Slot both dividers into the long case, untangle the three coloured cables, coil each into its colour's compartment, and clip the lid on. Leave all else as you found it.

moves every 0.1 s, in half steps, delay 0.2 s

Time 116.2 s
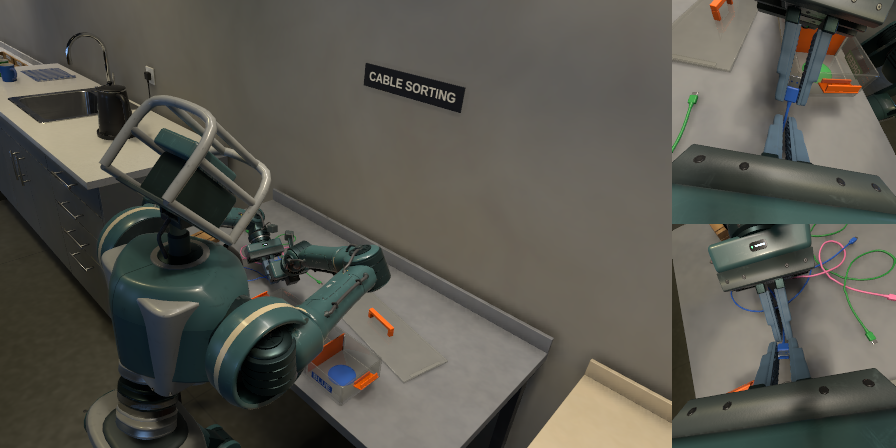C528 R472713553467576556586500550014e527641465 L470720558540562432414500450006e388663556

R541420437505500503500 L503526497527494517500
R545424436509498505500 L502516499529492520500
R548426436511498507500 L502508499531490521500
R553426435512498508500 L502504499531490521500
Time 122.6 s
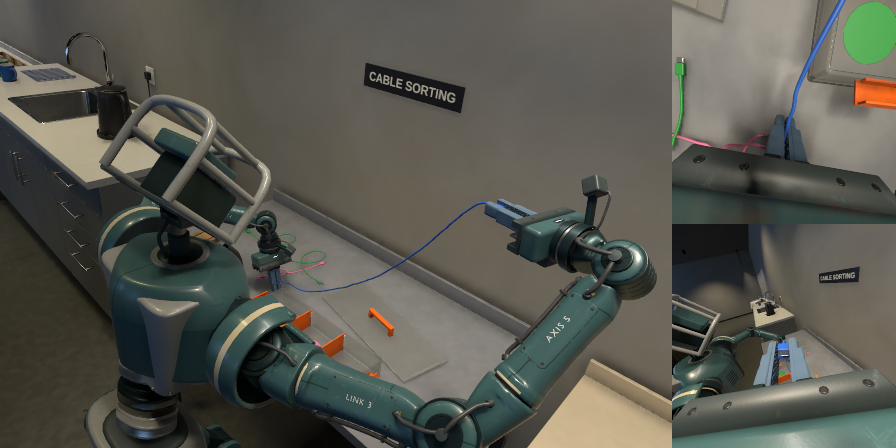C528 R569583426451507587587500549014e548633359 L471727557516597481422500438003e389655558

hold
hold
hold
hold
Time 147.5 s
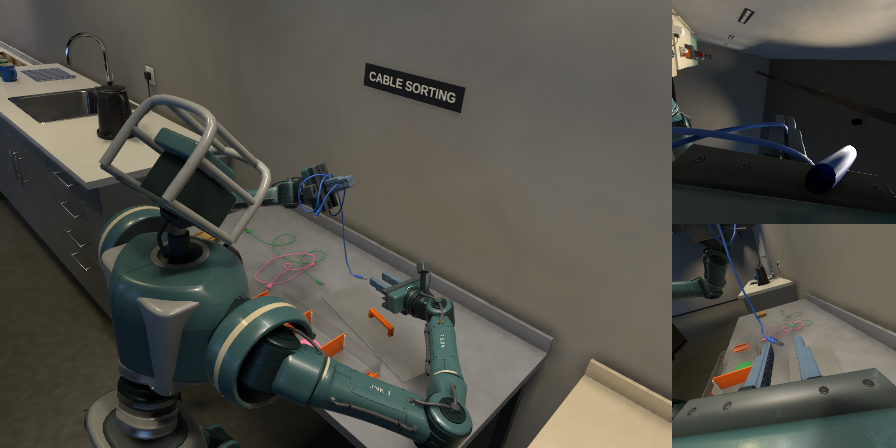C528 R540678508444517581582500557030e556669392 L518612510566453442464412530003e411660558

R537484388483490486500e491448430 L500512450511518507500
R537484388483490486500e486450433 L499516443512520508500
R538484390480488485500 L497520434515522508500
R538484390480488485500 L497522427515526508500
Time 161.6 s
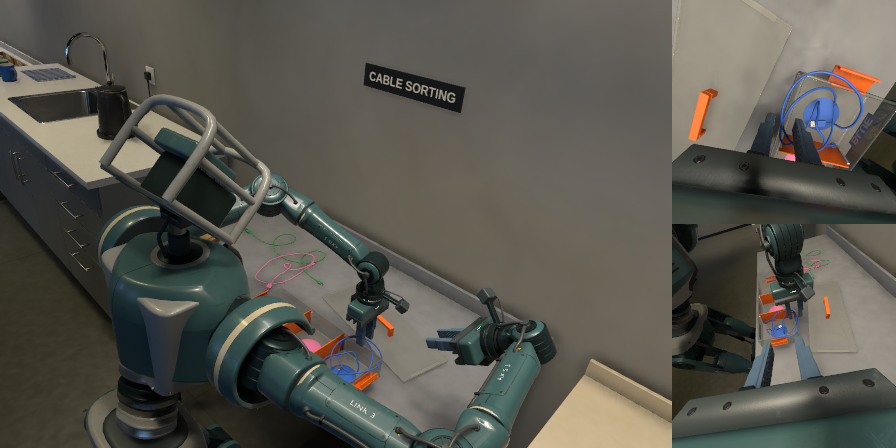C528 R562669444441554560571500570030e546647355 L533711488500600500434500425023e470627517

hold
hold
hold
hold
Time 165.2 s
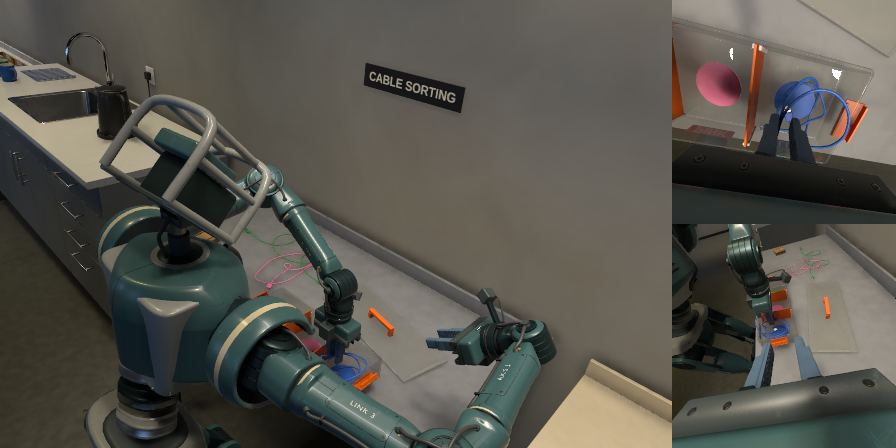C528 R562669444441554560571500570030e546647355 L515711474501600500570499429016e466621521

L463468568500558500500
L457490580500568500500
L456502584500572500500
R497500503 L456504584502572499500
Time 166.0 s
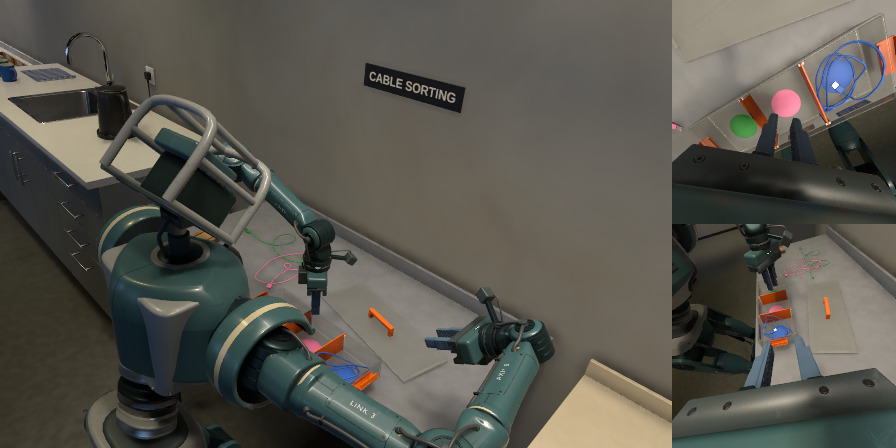C528 R561669446442554560572500570030e546647355 L500697502501600500498500400019e442618544

R415526595492510494500 L454510583503572500500
R412526597489510493500e528512547 L457512583501572502500
R409526600489510493500e535514567 L456514584500574500500
R410526601491510492500e538514583 L455514587502574499500
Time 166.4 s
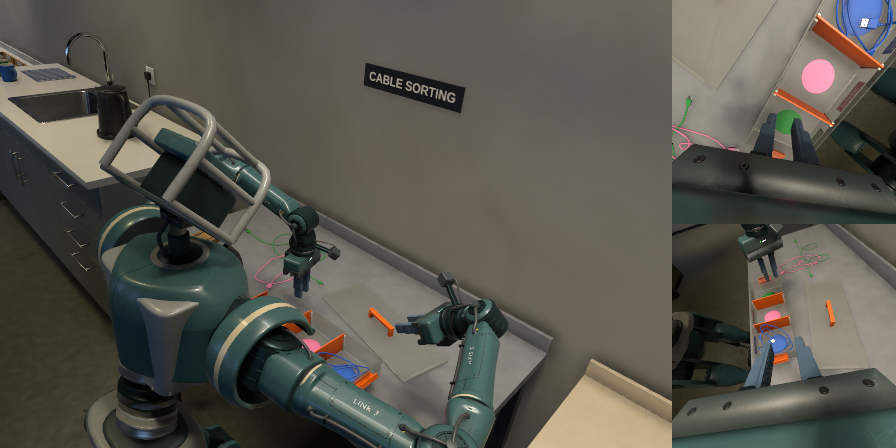C528 R547673462447560560575501566030e549649359 L490699520501600500447500415022e426622553

R412528600491512492500 L456516584502572499500
R410526601491512492500 L457518586503574500500
R410526601491510492500 L456520584501574502500e441518508
R410528601491510492500 L454520585501574502500e441518505
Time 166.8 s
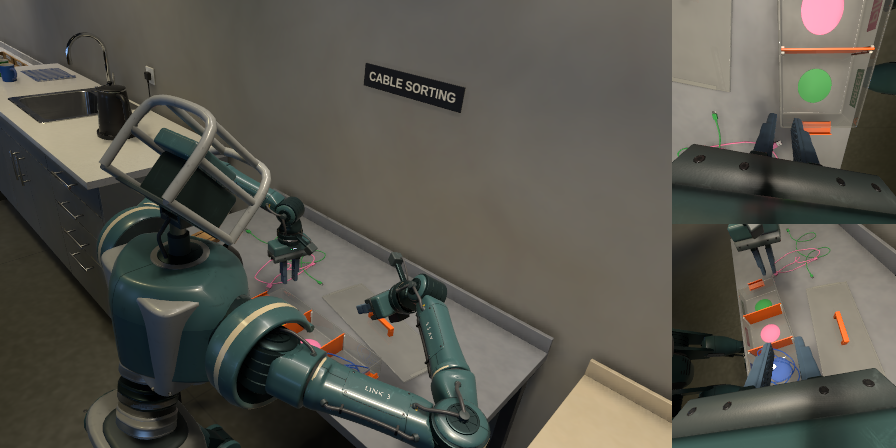C528 R528679483455567559580501560030e556652376 L481702538501600500411501454022e410627558

R415526595491512492500 L456520584502572499500e449516501
R423524585491510492500 L459518579502568499500
R443518566493508495500 L468512561502554499500
R462512545495506497500 L478510542501538502500
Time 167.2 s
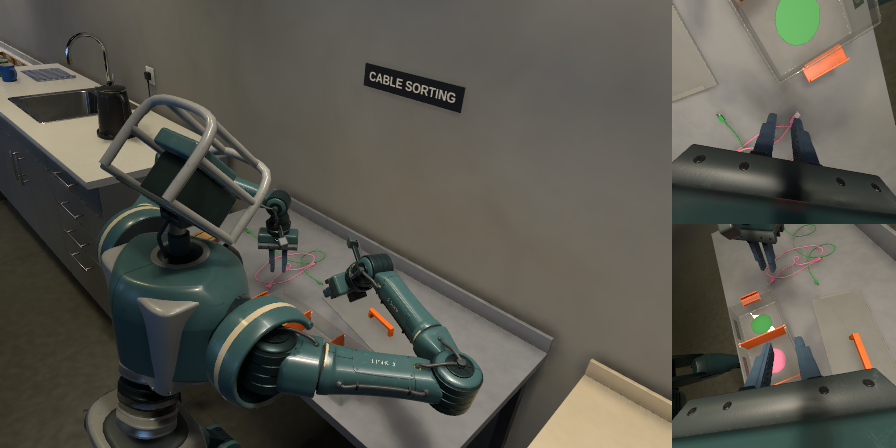C528 R509685504463573557584501554030e560653404 L471706556500600500400500505022e398631559

R484506521 L490506519501520502500
L498502507
hold
hold
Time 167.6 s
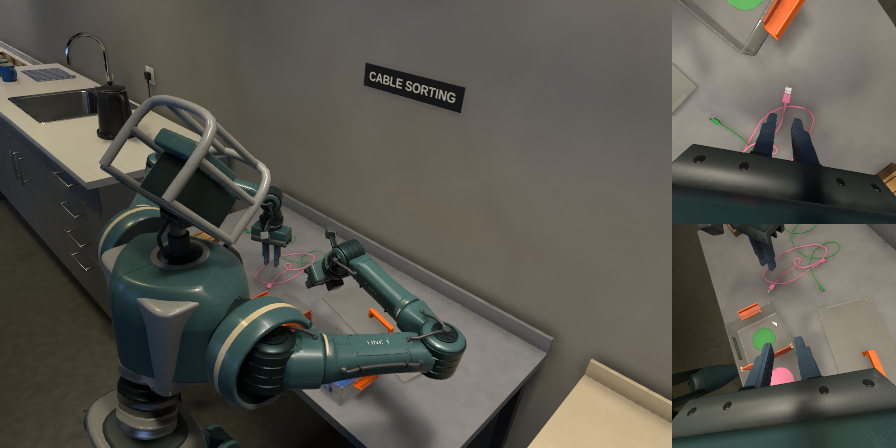C528 R500687514467576555586500550030e558653420 L466708565500600500406500533022e393634559

hold
L500514500500500500504
L500530500500498500500
R500500500 L500548503
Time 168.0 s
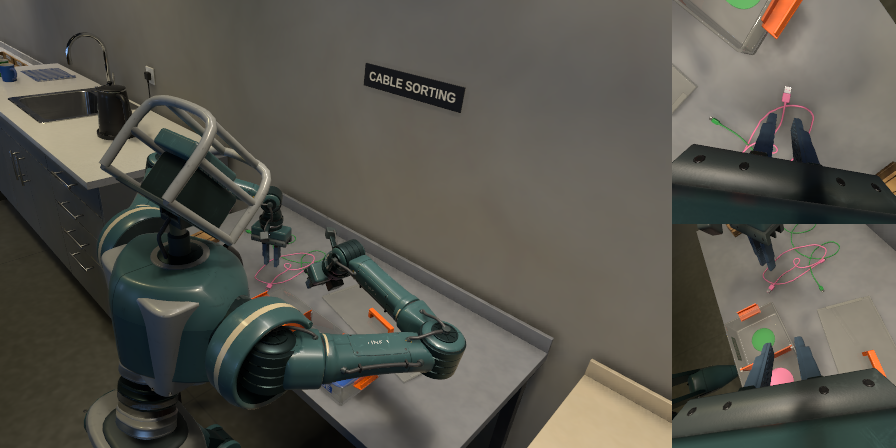C528 R500687514467576556586500550030e558653420 L466708565500600500406500533023e393634559

L500560503500498500500
L500560503
L500554503
L500542500
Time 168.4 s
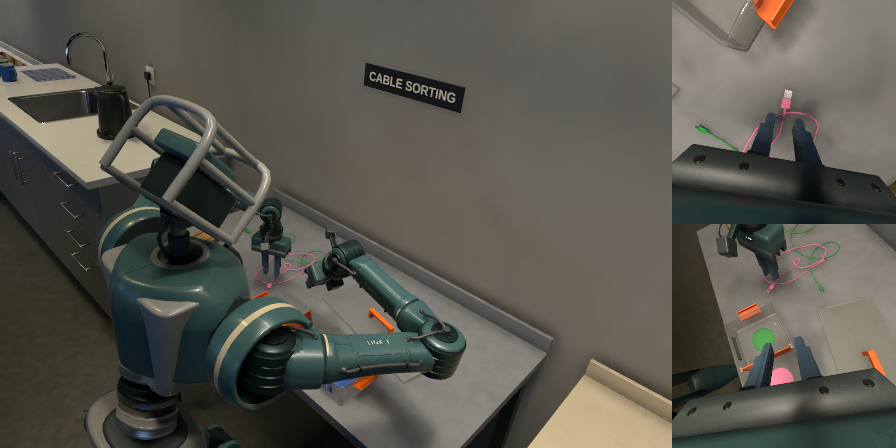C528 R500687514467576556586500550030e558653420 L466719566500600500405500532026e395637559

L500530500
L500514500
L500504500
L500504500500500500474
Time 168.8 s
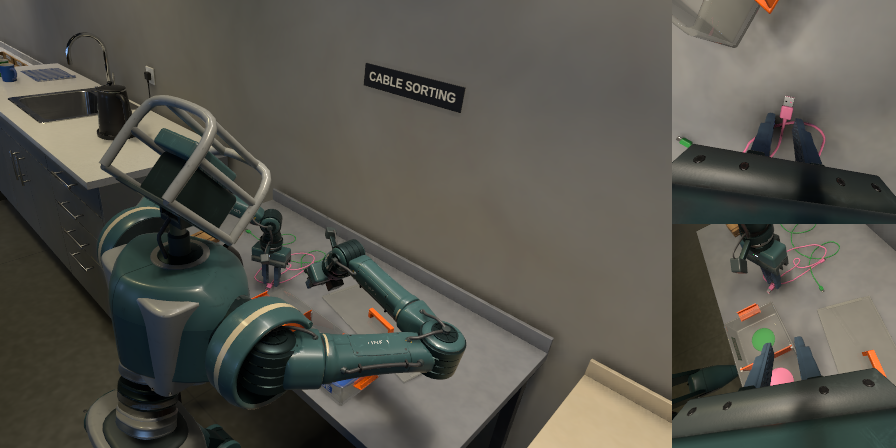C528 R500687514467576556586500550030e558653420 L466727566500600500405500532026e397641560

hold
hold
hold
hold
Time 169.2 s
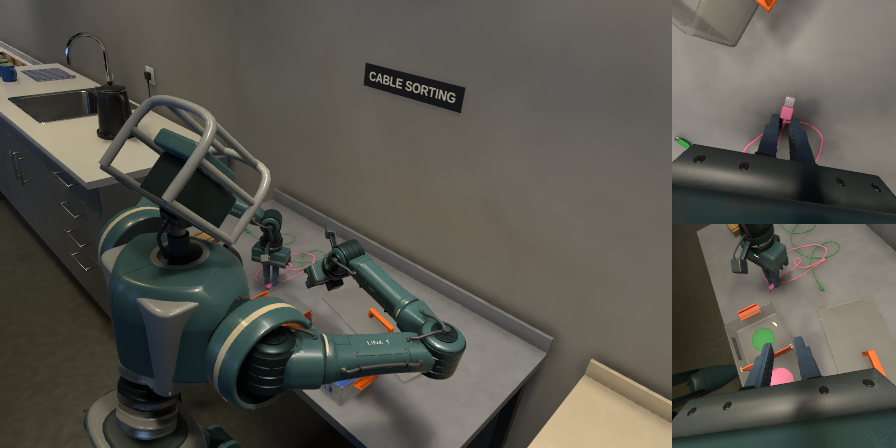C528 R500687514467576556586500550030e558653420 L466727566500600500405500532015e397641560

hold
L500478500499496498500
R497500503 L494456499495490497500e482478497
R485504510 L481454503485472497500
R467508523 L465466505473454499500
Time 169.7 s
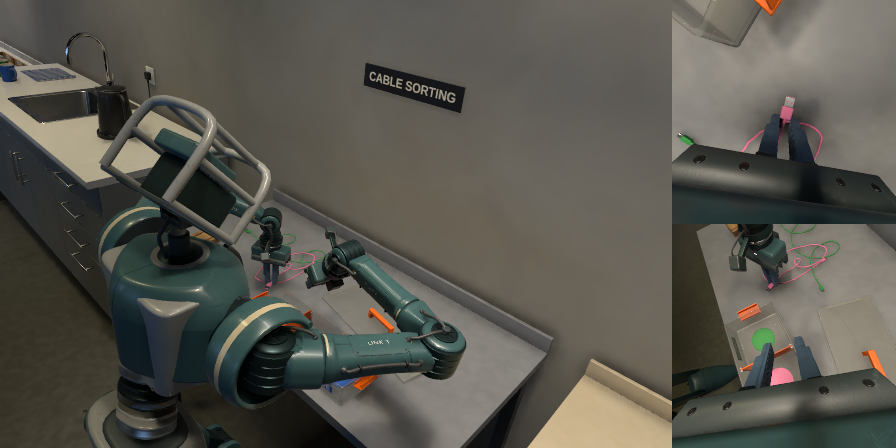C528 R500688514467576556586500550030e558653420 L466724566500600499405501530014e397641560

R442514540 L460480508466442497500
R424518553 L457488507463438497500
R412522560e456504591 L458492506463438497500
R410524564 L461496504462440495500
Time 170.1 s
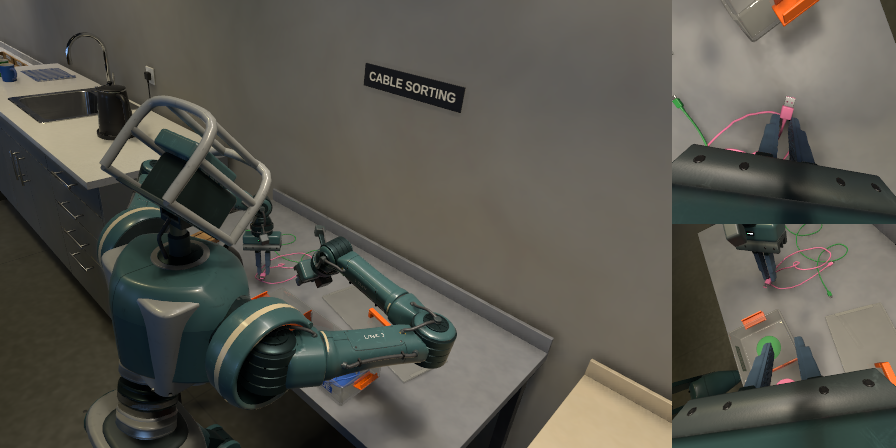C528 R491689520467576556586500550030e555654428 L459718567506598481400505495014e388639559

R415532566 L475504489455448490500
R426544564 L495512473449462485500
R443556560 L518516453446480480500
R460558552 L533516443451494476500
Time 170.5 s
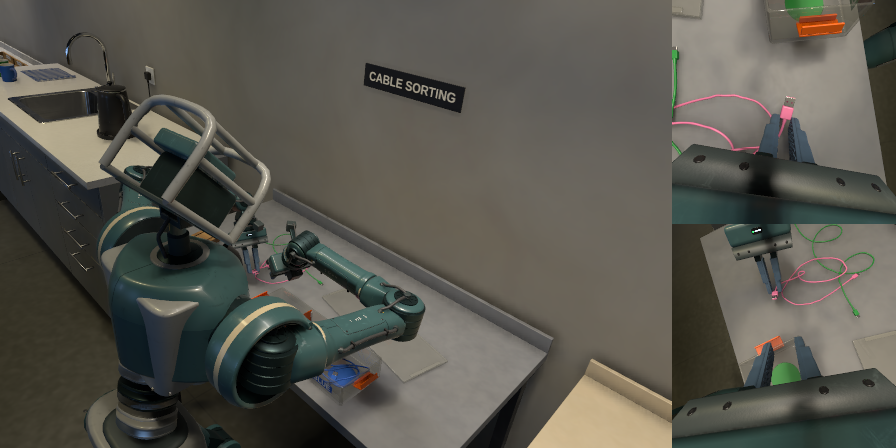C528 R472696534467576555586500551030e544656447 L452718566523587458411502455014e377643556

R477548538 L533510443464500478500
R486532524 L527502454474500485500
R495516512 L517498473487500490500
R498506504
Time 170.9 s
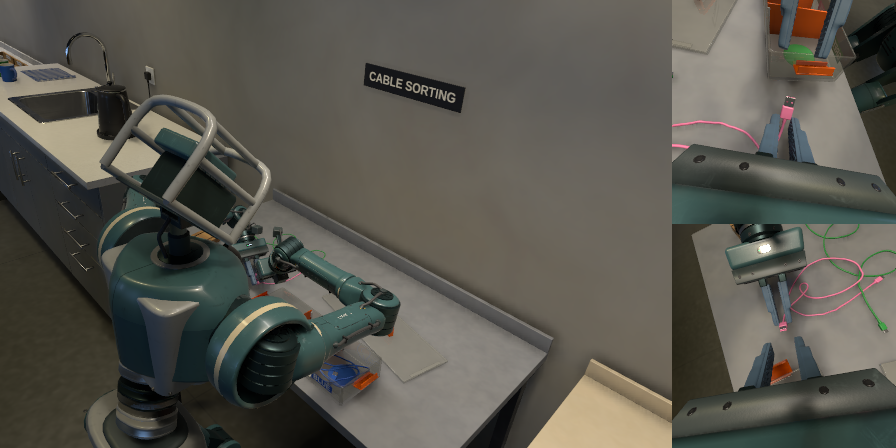C528 R465706543467576555586501550030e534662457 L458720555538566435413500450014e379650556

hold
hold
hold
R495512507500500500497
R492524515
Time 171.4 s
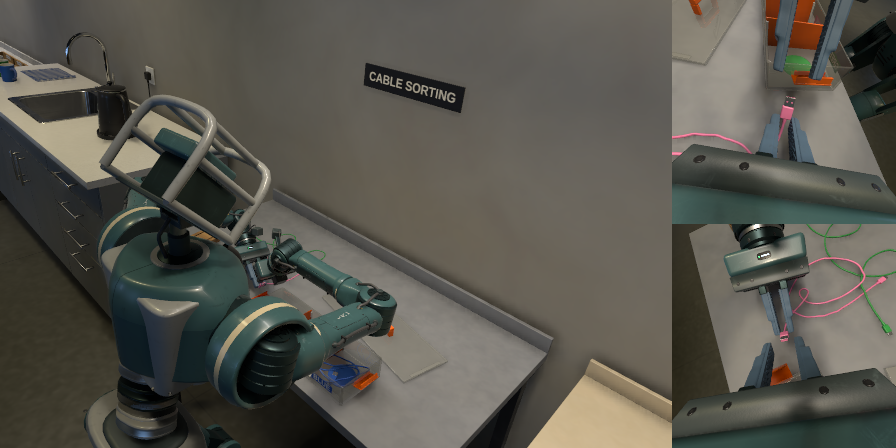C528 R464708544467576556586500550030e532663458 L459720553540562432413501450014e380651556

R488532520
R488532520
R489530517
R492524515
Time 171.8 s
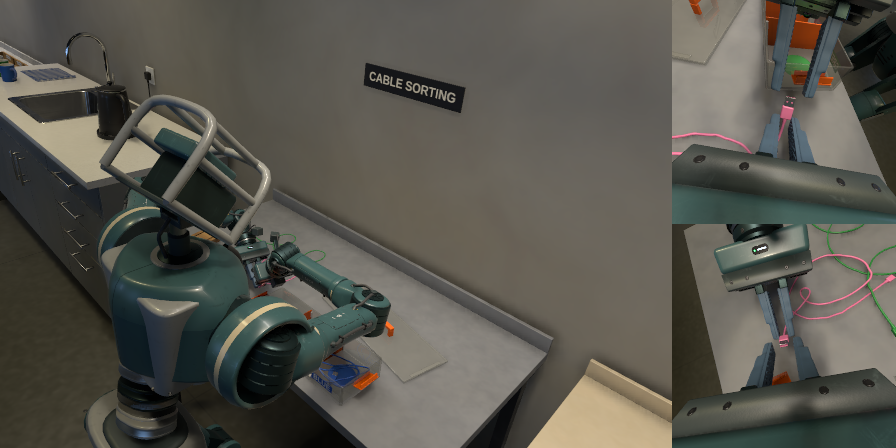C528 R462713548467576556586500550027e529665460 L459720553540562432413501450014e380651556

R496512508
hold
R500500500
R500500500500500500473
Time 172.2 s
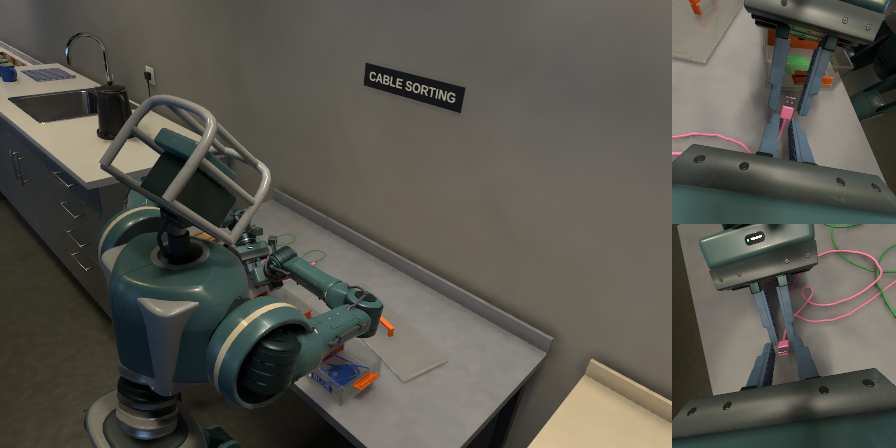C528 R461717550467576556586500551027e526668461 L459720553540562432413501450014e380651556

hold
hold
hold
hold
hold
